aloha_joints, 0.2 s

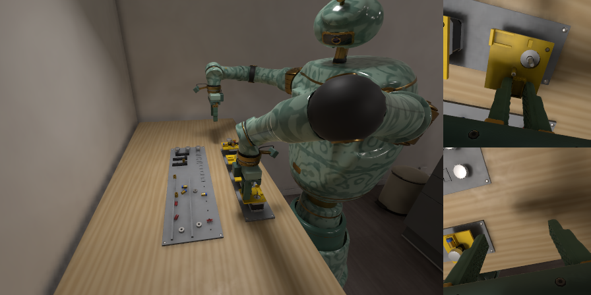R joints 90 74 -75 114 -130 119 0, 429 -374 147, -1 0 -100, 0 -100 0, 78. L joints 119 30 -125 122 111 -71 106, 398 128 61, 0 0 -100, 0 100 0, 16. Torso joints 282. Base. Camera 567 620 495, -16 -87 -47, -99 17 1
[2.070, 0.523, -2.180, 2.125, 1.938, -1.232, 1.850, 0.14, 1.579, 1.298, -1.318, 1.997, -2.266, 2.073, -0.007, 0.71, 0.282, 0.000, 0.000, 0.000]

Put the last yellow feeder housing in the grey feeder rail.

[2.070, 0.526, -2.181, 2.126, 1.937, -1.232, 1.848, 0.24, 1.579, 1.298, -1.318, 1.997, -2.267, 2.073, -0.007, 0.71, 0.282, 0.000, 0.000, 0.000]
